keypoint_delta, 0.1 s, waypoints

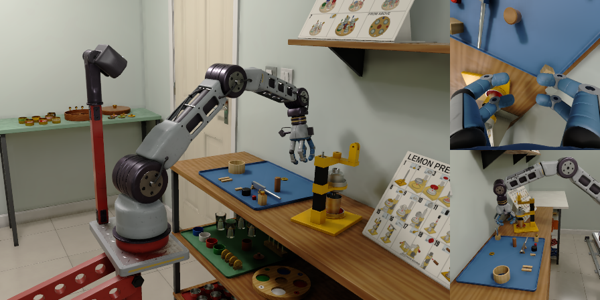R 313 494 1640, 14 97 -21, 54 10 84, 40, tips 19 -31 134, 18 25 129, -18 25 129, -18 -25 129. Base. Camera 1449, 0 26 96, 100 -1 0

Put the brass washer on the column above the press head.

R490539553528505525481500528t500505497i500494498m500494498r500507498 B500500500
